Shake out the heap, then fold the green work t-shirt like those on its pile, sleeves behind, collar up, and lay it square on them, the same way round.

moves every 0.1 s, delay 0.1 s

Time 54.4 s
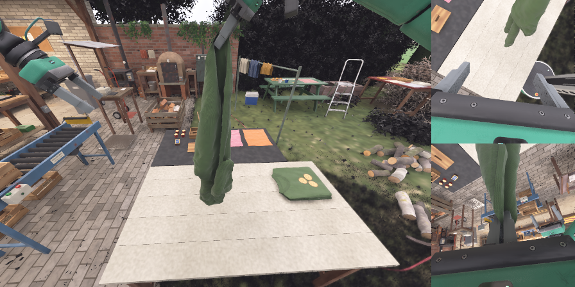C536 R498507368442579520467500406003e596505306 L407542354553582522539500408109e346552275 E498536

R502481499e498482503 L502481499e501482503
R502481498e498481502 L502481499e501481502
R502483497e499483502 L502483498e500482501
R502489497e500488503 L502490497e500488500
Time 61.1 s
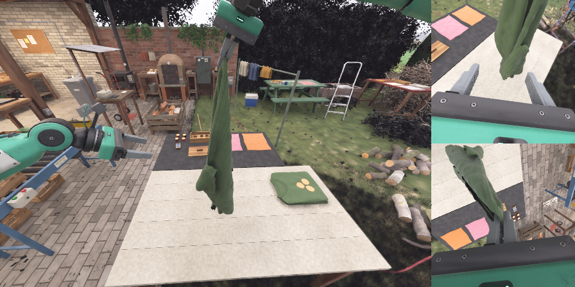C536 R501519372464591521408462504003e588495300 L440580347571553545552503415076e338569257 E498536

R503503501496516501500 L515515495503498496497
R503503500496516501500 L515515495503498496500
R503503500496516501500 L515515495503498496497
R503503501496516501500e491494497 L515514496503498495500
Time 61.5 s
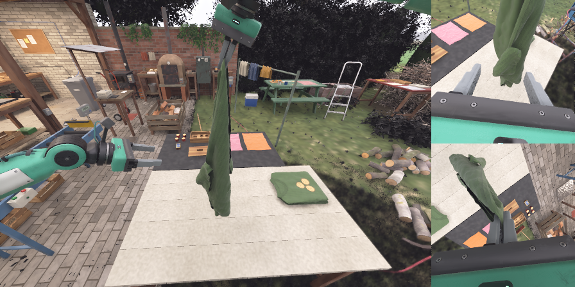C536 R501521373468592523412462529003e586492299 L446587346573547550555503416070e338570256 E498536

R503504501496517501500 L515515496503498495497
R503503501496517501500 L515515495503498496500
R503503501496516501500 L515514495503498496497
R503503500496516501500 L516515495502499496500
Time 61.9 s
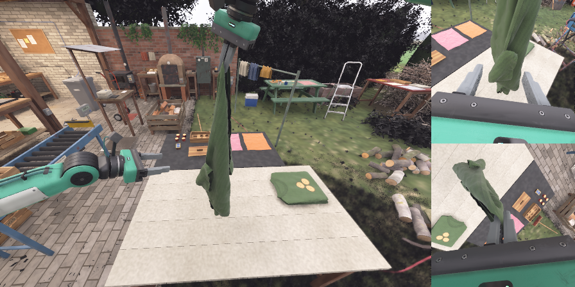C536 R502523374472593524423464552003e583490297 L451593344575539554558503418064e338573257 E498536

R504503500496516501500e496504507 L516515495502499496500
R503503501496516501500 L515515495503498496500
R504504501496516501500 L515515495503498496495
R503503500496516501500 L515514495503498496500
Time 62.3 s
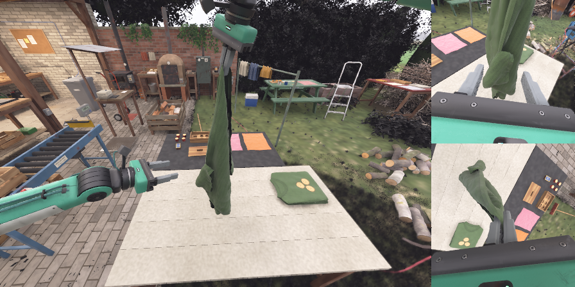C536 R502525375477594524439467572003e581490298 L458601343576532557559502420059e339579259 E498536

R502503499496517501500 L515514495503498495497
R502503499496516501500e492502505 L515515495503498495500
R503503500496516501500 L514515495503497496497
R504504501496516501500e493504506 L514515495503497496500
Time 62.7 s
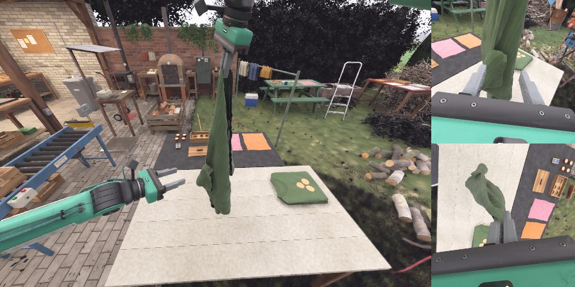C536 R503527375482596523459472587003e579489298 L464607341576524560562501421053e343592260 E498536

R504503500496516501500e493503506 L514515496503498496500
R503503500497515501500e495505508 L513513496503498496500
R502502499497513500500 L511511496502498497497
R502502499497509500500e496506508 L509509496501499498500
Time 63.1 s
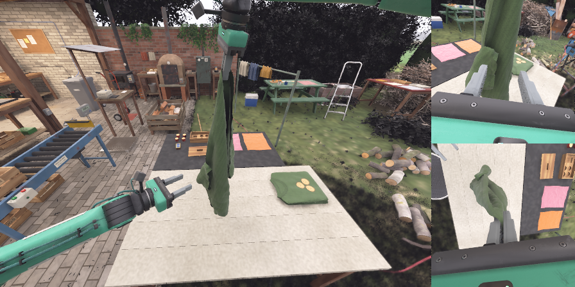C536 R504529376486597521481477595003e577490300 L469614340576517563564500423050e348609257 E498536

R501500499499506501500 L506505497501499498500
L504502498
R502499498500501500500
hold
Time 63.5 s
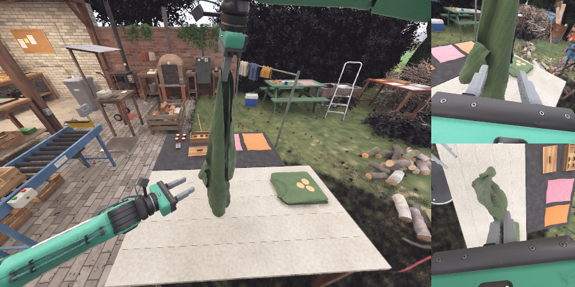C536 R504530377487597520488479597003e576491301 L471616339575515564565500424050e352616254 E498536

hold
hold
hold
hold
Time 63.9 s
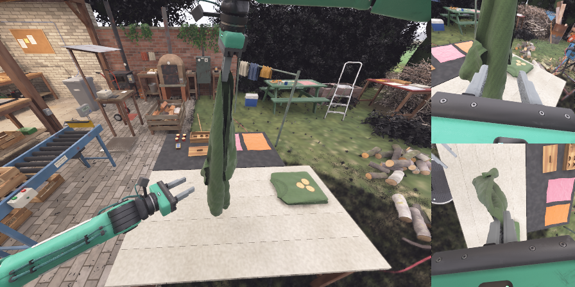C536 R504530377487597520488479597003e576491301 L471616339575515564565500424050e352616254 E498536

hold
hold
hold
hold
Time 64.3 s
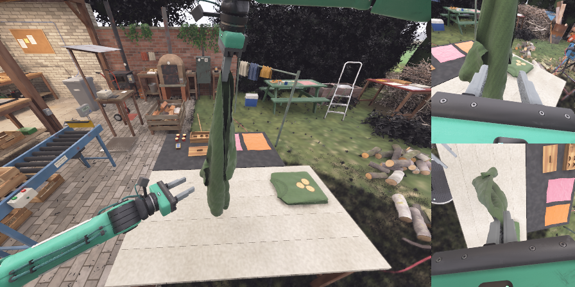C536 R504530377487597520488479597003e576491301 L471616339575515564565500424050e352616254 E498536

hold
hold
hold
hold
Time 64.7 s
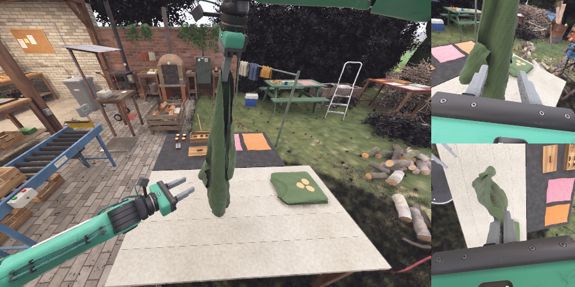C536 R504530377487597520488479597003e576491301 L471616339575515564565500424050e352616254 E498536

hold
hold
hold
hold
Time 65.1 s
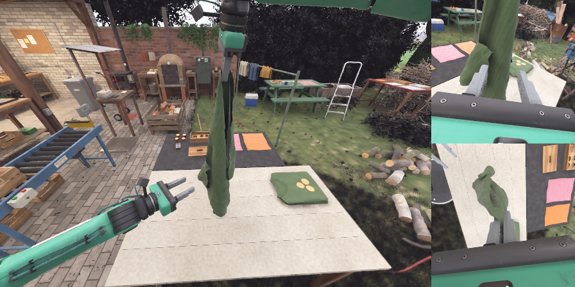C536 R504530377487597520488479597003e576491301 L471616339575515564565500424050e352616254 E498536

hold
hold
hold
hold
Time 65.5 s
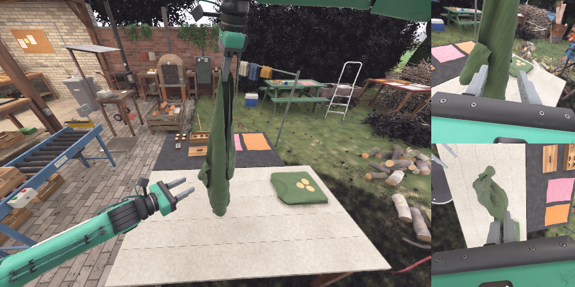C536 R504530377487597520488479597003e576491301 L471616339575515564565500424050e352616254 E498536

hold
hold
hold
hold
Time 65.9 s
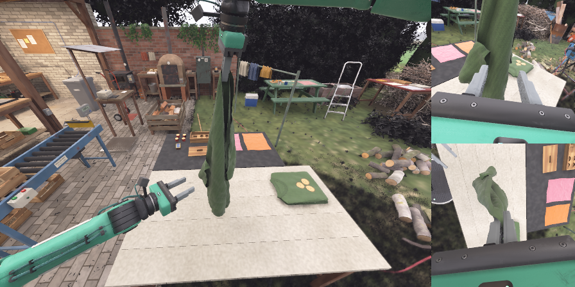C536 R504530377487597520488479597003e576491301 L471616339575515564565500424050e352616254 E498536

hold
hold
hold
L507502500502498500500
L514506502504494498497
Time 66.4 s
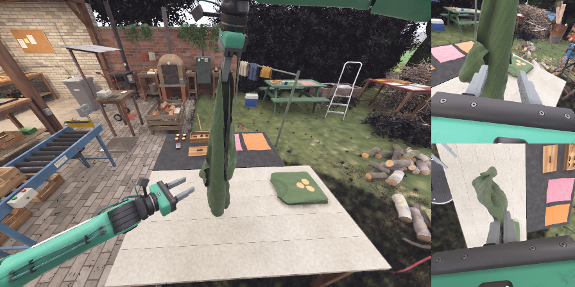C536 R504530377487597520488479597003e576491301 L471616339575515564565500424050e352616254 E498536

L522510505505491497500
L526512507506488496500
L528513507507487496500e565563477
L528514507507486496497e571557472
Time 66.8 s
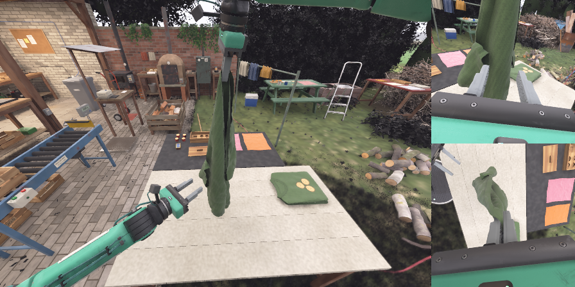C536 R504530377487597520488479597003e576491301 L480620342567507574574502432047e369637249 E498536

L527514506508486496500e578549467
L527514506508487496500e585541461
L528513506507488496500
L526513505506488496500
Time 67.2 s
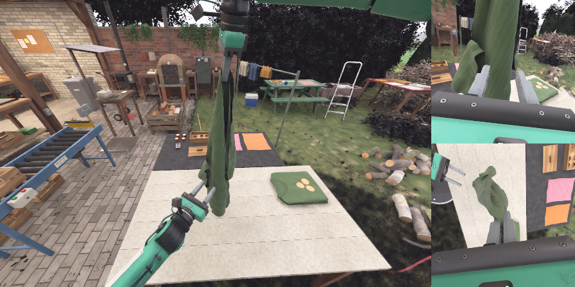C536 R504530377487597520488479597003e576491301 L491626346551493585586504449044e402659235 E498536

L516508502504492498500e553508478
Le503501504
R498499499 Le479498518
L497498500e473497522
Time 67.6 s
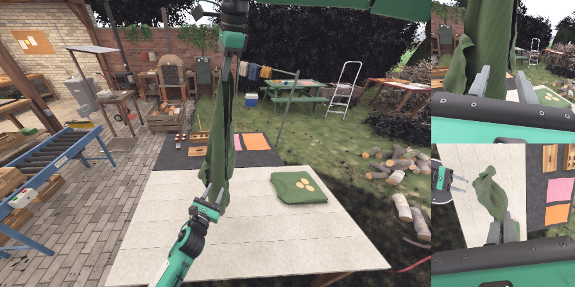C536 R503530377487597520489479597003e574492302 L498630348541486590591504459044e423664225 E498536

Le471495526
L501498498501500500497e472494527
L510503500503496498500e507501508
L520510504506490497500e549508486
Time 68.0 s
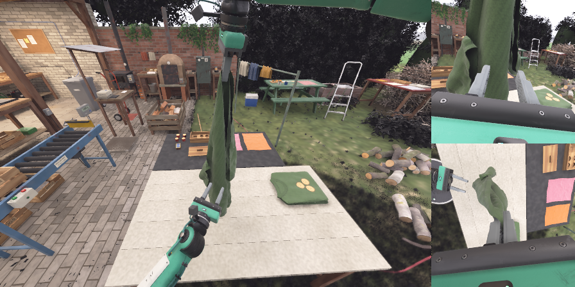C536 R504530377487597520488479597003e576491301 L499630348541486590591503459041e413662234 E498536

L525512504506489497500
L524511503506490497500
L517508502505492497500
L511504502504494498500e515500509
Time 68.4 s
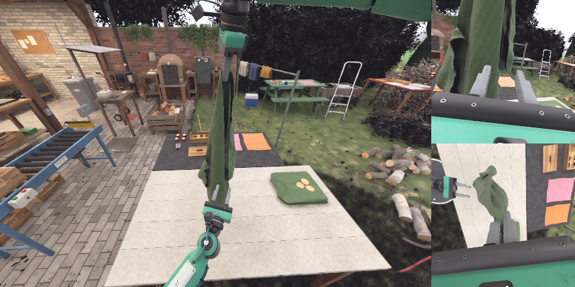C536 R504530377487597520488479597003e575491301 L507635350526476594596502473041e431664230 E498536

L505502501e509500505
Le503500502
hold
hold
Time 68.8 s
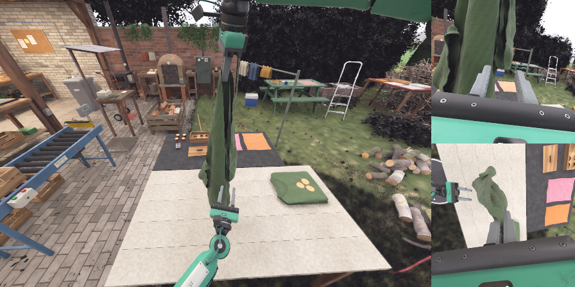C536 R504530377487597520488479597003e576491301 L511636351521473594598500479041e436664232 E498536

hold
L499499499
hold
L497499500
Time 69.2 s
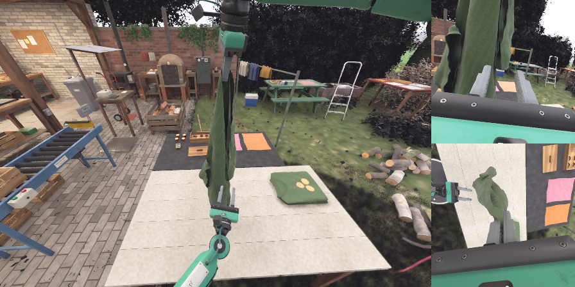C536 R504530377487597520488479597003e576491301 L510636351521473594598501479041e436664232 E498536

hold
hold
hold
hold
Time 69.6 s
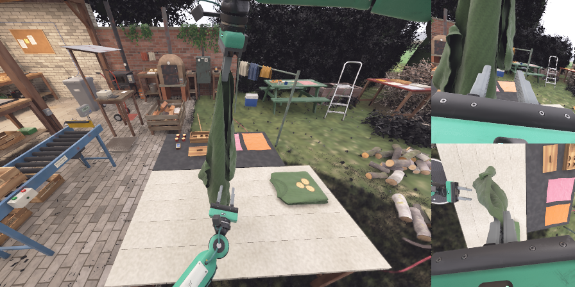C536 R504530377487597520488479597003e576491301 L510636351521473594598501479041e436664232 E498536

hold
hold
hold
hold
hold
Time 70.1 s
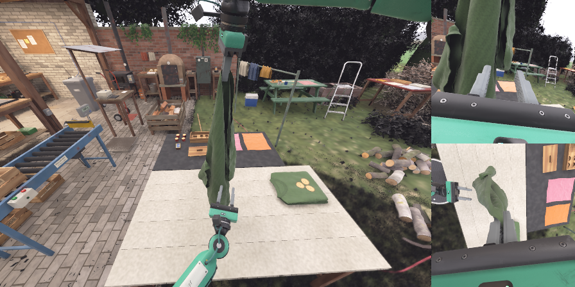C536 R504530377487597520488479597003e576491301 L510636351521473594598501479041e436664232 E498536

hold
hold
L501501501
L503503504500500500505
L505505507
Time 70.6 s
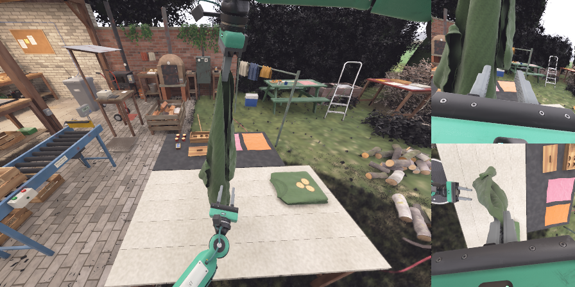C536 R504530377487597520488479597003e576491301 L510637352521473594598501479041e436664232 E498536

L507507510500500500506
L507507511
L507505512
L505502512
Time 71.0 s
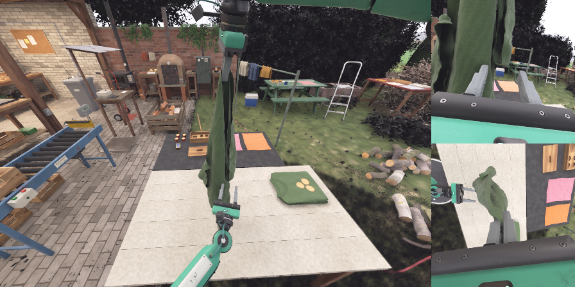C536 R504530377487597520488479597003e576491301 L513640357521473594598501479050e437664238 E498536

L504498513
L503497514
L503496514
L503495513
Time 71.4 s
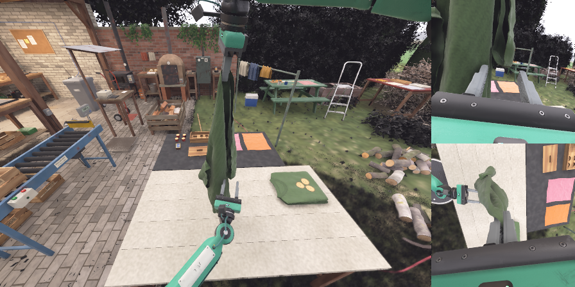C536 R504530377487597520488479597003e576491301 L515640364521473594598501479050e440663244 E498536

L502492511
L501489507
L500485503e510499501
L500484501e510499499
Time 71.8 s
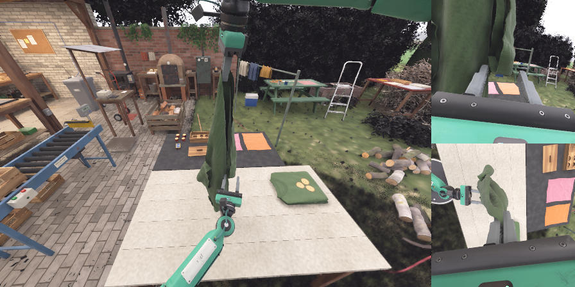C536 R504530376487597520488479597003e576491301 L516636368521473594598501479050e442662247 E498536

L500487500e508499500
L500490500e506499501
L499493500e504499501
L499496499e502500502
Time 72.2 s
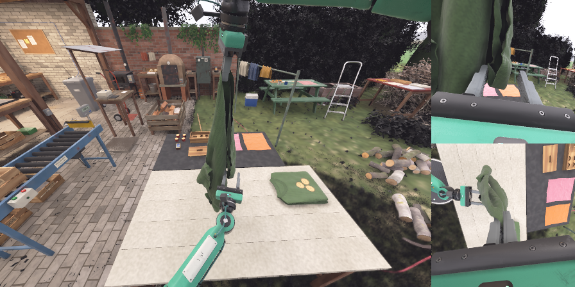C536 R504530376487597520488479597003e576491301 L517631369521473594598501479050e446662247 E498536

L499498499e501500502
hold
hold
hold
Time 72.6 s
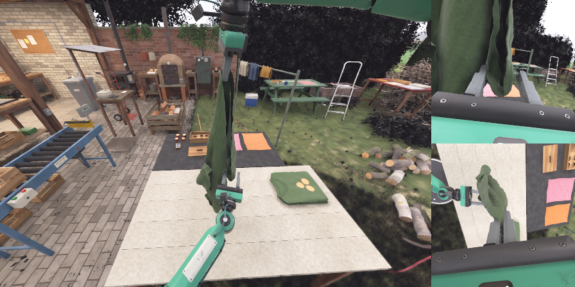C536 R504530376487597520488479597003e576491301 L517630369521473594598501479050e447662246 E498536

hold
hold
hold
hold
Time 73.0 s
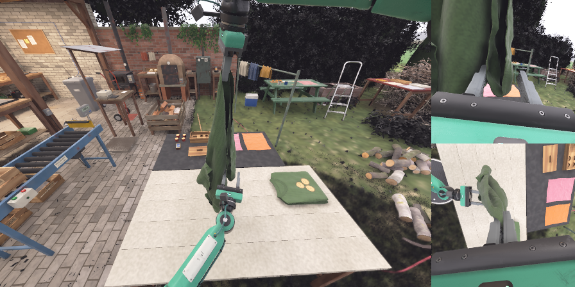C536 R504530377487597520488479597003e576491301 L517630369521473594598501479050e447662246 E498536

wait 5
L499499498500500499460
L499499498500500499460
L500499499500500500464
hold
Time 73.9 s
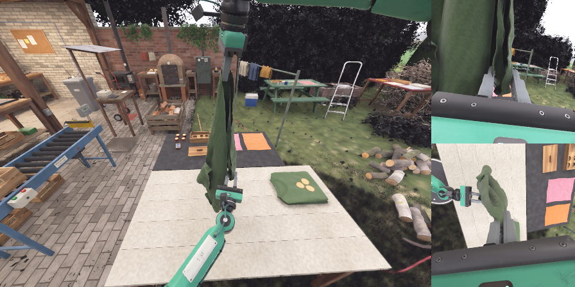C536 R504530377487597520488479597003e576491301 L516630369521473594598500479014e446662246 E498536

hold
hold
hold
hold
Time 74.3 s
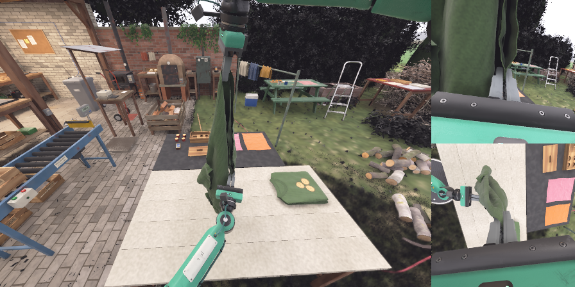C536 R504530377487597520488479597003e576491301 L517630369521473594598500479003e447662246 E498536

hold
L499499498
hold
hold
